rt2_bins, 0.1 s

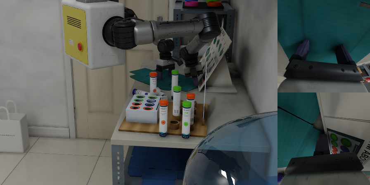R 546 -101 879, 20 -15 -97, 77 -58 25, 0. L 489 102 875, 0 0 -100, -99 -13 0, 80. Base. Camera -741 -1607 1528, 49 80 -34, 85 -53 0

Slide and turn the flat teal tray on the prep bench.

0 130 126 128 128 128 128 252 128 128 128 128 128 128 37 128 128 128
